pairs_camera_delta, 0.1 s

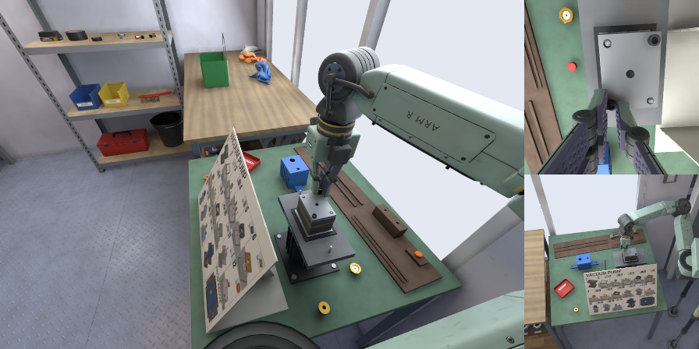R 133 27 499, 0 74 67, -98 13 -15, 8. Base. Head 0 42. Camera 585, 0 -74 -67

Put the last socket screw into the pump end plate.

position x=+4 y=+1 z=-1 rotation rx=+0.0 ry=+23.0 rz=+20.8 grip=-8 | base forward=+0 left=+0 turn_left=+0.0
